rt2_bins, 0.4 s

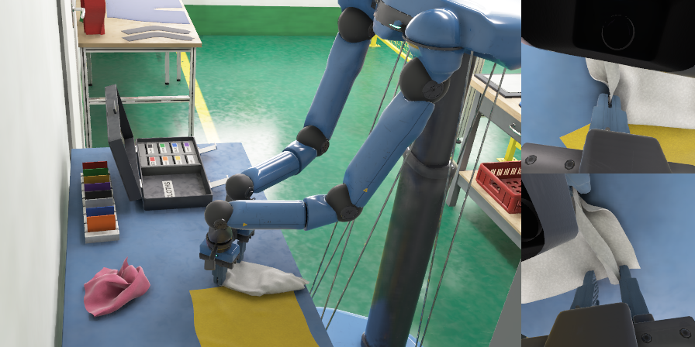R 465 59 17, 2 3 -100, 81 -59 0, 29. L 522 154 19, -7 -10 -99, -81 59 0, 3. Base. Camera 792 1426 1102, -23 -83 -50, -97 23 8

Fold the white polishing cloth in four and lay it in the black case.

0 139 128 128 130 133 128 177 128 128 127 126 130 128 253 128 128 128
